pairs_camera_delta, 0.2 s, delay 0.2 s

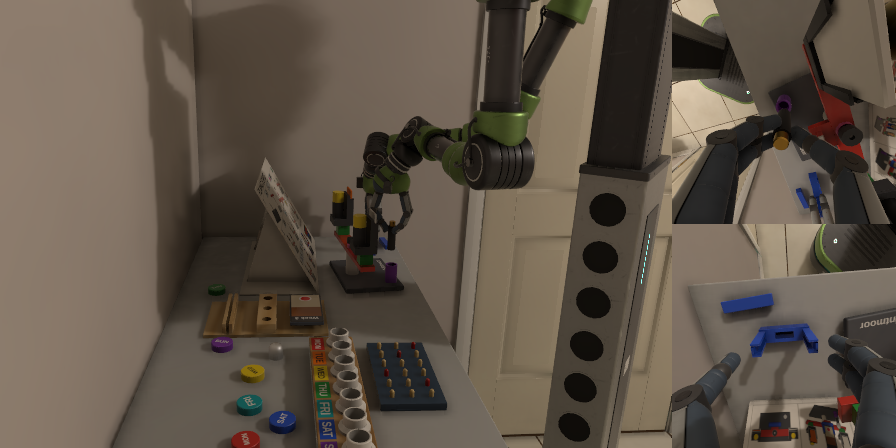R 103 -9 1759, -2 96 28, 10 28 -95, 97, tips 0 -58 146, 12 56 147, -12 56 147. L 137 6 1474, 2 96 26, -95 -6 30, 9, tips 0 14 144, 12 -11 146, -12 -13 147. Base. Camera 578, 2 -96 -28

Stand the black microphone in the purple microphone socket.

R: position x=+0 y=+0 z=+0 grip=+1 thumb thumb_x=+0 thumb_y=+0 thumb_z=+0 index index_x=+0 index_y=+0 index_z=+0 middle middle_x=+0 middle_y=+0 middle_z=+0 | L: position x=+2 y=+24 z=+6 rotation rx=+0.4 ry=+0.2 rz=-0.1 grip=-9 thumb thumb_x=+0 thumb_y=-10 thumb_z=-3 index index_x=+0 index_y=+8 index_z=-4 middle middle_x=+0 middle_y=+11 middle_z=-5 | base forward=+0 left=+0 turn_left=+0.0
